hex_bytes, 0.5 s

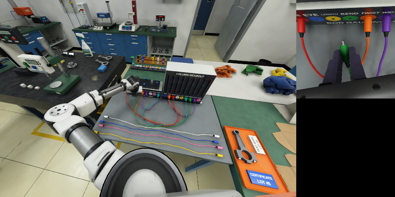R -101 584 571, -2 91 42, 100 1 2, 14. Base. Camera 673, 0 74 67, 100 0 0

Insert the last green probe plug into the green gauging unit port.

86E8869B07507FB95AFF2800800800
